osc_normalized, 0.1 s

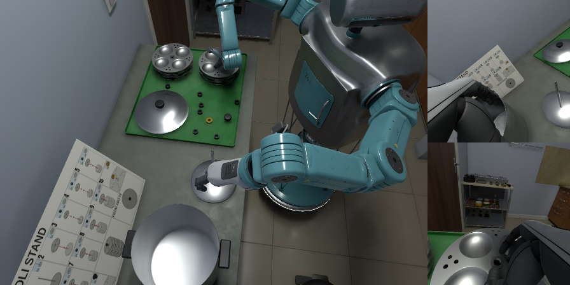R 363 -373 63, 33 -43 -84, -79 -61 0, 16, tips 17 25 106, 17 69 107, 6 44 74. L 603 301 368, -14 -3 -99, -88 45 11, 96, tips 15 12 123, 21 -106 124, 4 -106 125. Base. Camera 717 536 989, -17 -49 -86, -93 36 -2

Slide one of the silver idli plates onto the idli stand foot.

[0.000, 0.000, 0.000, 0.000, 0.000, 0.000, 0.67, 0.000, 0.000, 0.000, 0.000, 0.000, 0.000, 0.000, 0.000, 0.000, 0.000, 0.000, 0.000, 0.000, 0.000, 0.000, -1.00, 0.000, 0.000, 0.000, 0.000, 0.000, 0.000, 0.000, 0.000, 0.000, 0.000, 0.000, 0.000]
